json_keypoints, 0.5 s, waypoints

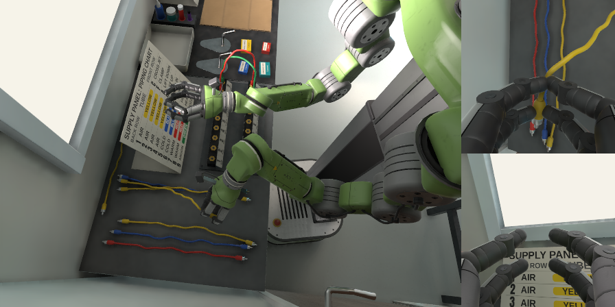R 570 -117 1099, 100 -2 9, -1 -100 -10, 22, tips 19 -19 147, 18 19 147, -18 19 147, -18 -19 147. L 483 183 976, 45 35 -82, -18 -87 -47, 0, tips 19 14 144, 18 3 143, -18 -9 144, -18 12 146. Base. Camera 460 336 1776, -6 -38 -92, -100 9 3
{"right": {"points": [450.8, -115.4, 1087.9, 570.4, -96.2, 1100.8, 570.1, -138.4, 1096.7], "thumb": [18.7, -19.2, 146.8], "index": [18.4, 19.2, 146.8], "middle": [-18.4, 19.2, 146.6], "ring": [-18.4, -19.4, 147.0]}, "left": {"points": [429.4, 140.8, 1074.5, 481.1, 174.4, 971.1, 484.7, 191.7, 980.4], "thumb": [18.8, 13.5, 144.2], "index": [18.4, 3.5, 143.1], "middle": [-18.4, -9.0, 144.5], "ring": [-18.4, 12.0, 146.3]}, "base": [0.0, 0.0, 0.000]}

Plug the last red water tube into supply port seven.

{"right": {"points": [450.7, -116.1, 1087.4, 570.2, -95.9, 1100.8, 570.1, -138.6, 1096.8], "thumb": [18.7, -19.6, 146.9], "index": [18.4, 19.2, 146.9], "middle": [-18.4, 20.1, 146.7], "ring": [-18.4, -20.3, 147.1]}, "left": {"points": [483.2, 160.2, 1105.8, 570.5, 181.0, 1025.5, 574.0, 197.6, 1036.1], "thumb": [18.9, -15.6, 126.5], "index": [18.4, 40.0, 109.5], "middle": [-18.4, 34.0, 111.5], "ring": [-18.4, -34.9, 109.4]}, "base": [-0.4, -0.3, 0.000]}
